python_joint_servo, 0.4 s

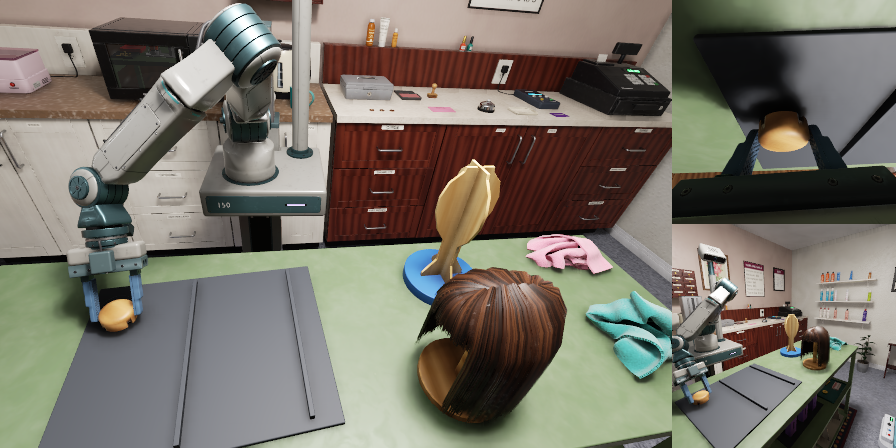R joints -14 50 -57 122 105 57 -122, 540 -199 863, 56 9 -82, -18 98 -1, 57. Torso joints 488. Base. Camera 969 113 1389, -79 14 -60, 11 99 8
arm.servo_j([-0.242, 0.874, -1.002, 2.121, 1.825, 1.000, -2.121])
arm.gripper.move(0.057)
torso.move(0.488)
base.move(0.000, 0.000, 0.000)

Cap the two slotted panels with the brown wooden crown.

arm.servo_j([-0.479, 0.668, -1.166, 2.181, 1.610, 0.922, -1.913])
arm.gripper.move(0.047)
